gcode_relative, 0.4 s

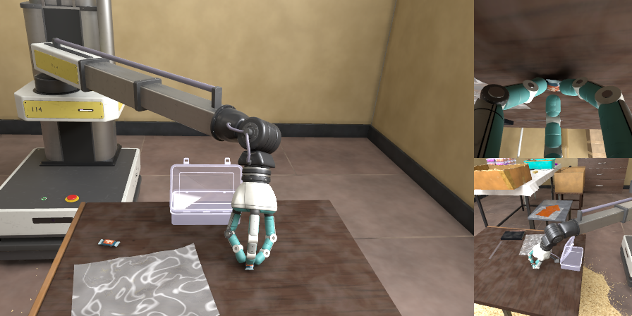R 909 596 21, 51 -10 -85, 54 81 23, 15, tips 0 -17 146, 13 10 146, -11 6 145. Camera 1548 472 529, -90 12 -41, 11 99 5

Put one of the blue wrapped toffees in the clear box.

G91 G1 X0.3 Y0.0 Z20.9 A0.0 B0.0 C0.0 S10.8
M100 (thumb) 0.0 1.2 -0.2
